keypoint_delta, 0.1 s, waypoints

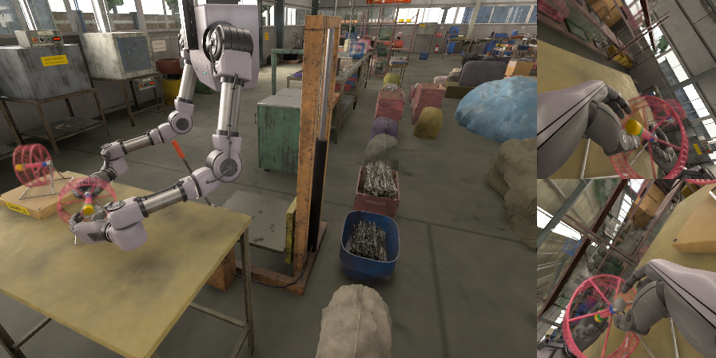R -641 523 837, 49 0 -87, -86 14 -49, 25, tips 15 19 124, 23 74 125, 5 44 71, -11 40 63, -27 38 57. L -573 520 718, -49 1 87, 84 -24 48, 41, tips 15 -19 124, 23 -74 125, 5 -75 125, -11 -40 63, -27 -38 57. Base. Camera 625, 0 49 87, 100 1 0

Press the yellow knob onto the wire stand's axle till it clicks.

R490499519506499503495501496t501495500i501505500m500500502r500500502l500500501 L510499481509497505494502497t499505500i501495500m500496500r500500502l500501501 B500500500
